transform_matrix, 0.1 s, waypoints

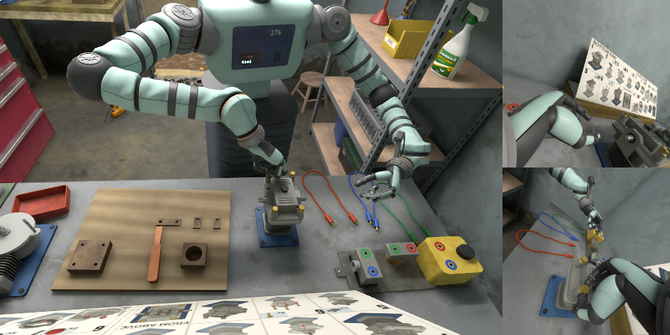R 440 -83 159, -1 -2 -100, 66 75 -2, 8, tips 15 25 90, 15 54 92, 5 36 62. L 541 135 157, -20 -95 -26, -98 21 0, 12, tips 13 -22 104, 13 -56 105, 5 -37 62. Base. Camera 871 -292 678, -65 24 -72, 29 96 6
right matrix: -0.753 0.658 -0.010 0.440 0.658 0.753 -0.019 -0.083 -0.005 -0.022 -1.000 0.159; gripper: 0.008; thumb: 0.015 0.025 0.090; index: 0.015 0.054 0.092; middle: 0.005 0.036 0.062
left matrix: -0.053 -0.978 -0.200 0.541 -0.253 0.207 -0.945 0.135 0.966 0.001 -0.258 0.157; gripper: 0.012; thumb: 0.013 -0.022 0.104; index: 0.013 -0.056 0.105; middle: 0.005 -0.037 0.062
base: 0.000 0.000 0.000

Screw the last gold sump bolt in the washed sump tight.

right matrix: -0.996 0.093 -0.003 0.441 0.093 0.996 -0.005 -0.081 0.002 -0.006 -1.000 0.160; thumb: 0.015 0.026 0.090; index: 0.015 0.052 0.092; middle: 0.005 0.037 0.062
left matrix: -0.052 -0.978 -0.200 0.541 -0.252 0.207 -0.945 0.135 0.966 0.001 -0.258 0.157; gripper: 0.011; index: 0.012 -0.056 0.105; middle: 0.005 -0.037 0.063
